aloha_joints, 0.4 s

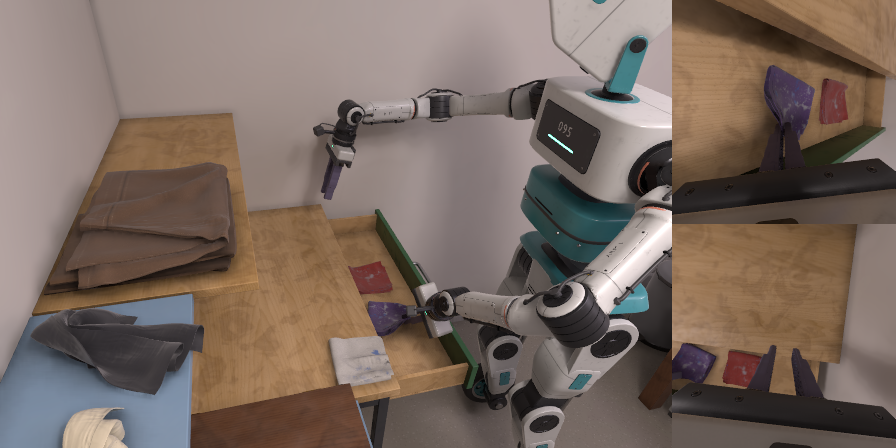R joints 67 44 -63 69 -112 80 12, 624 -345 914, 25 4 -97, 14 -99 0, 29. L joints 58 27 -112 85 -126 17 96, 421 -11 690, 19 -58 -79, 24 -75 61, 4. Torso joints 408. Base. Camera 736 825 1575, -10 -83 -55, -99 10 3
[1.012, 0.467, -1.948, 1.481, -2.204, 0.301, 1.681, 0.03, 1.178, 0.761, -1.102, 1.199, -1.958, 1.388, 0.218, 0.23, 0.408, 0.000, 0.000, 0.000]

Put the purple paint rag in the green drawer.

[1.023, 0.479, -1.957, 1.495, -2.182, 0.294, 1.671, 0.13, 1.178, 0.761, -1.102, 1.200, -1.958, 1.388, 0.218, 0.23, 0.408, 0.000, 0.000, 0.000]
